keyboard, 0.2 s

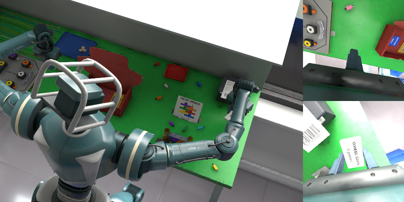R 424 1436 975, 0 100 0, 72 0 -69, 49. L -411 1341 1157, 0 100 0, 94 0 -35, 0. Base. Camera 1511, 3 81 59, 100 -3 0

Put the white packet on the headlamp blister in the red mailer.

R> a9 r50 w1 x4
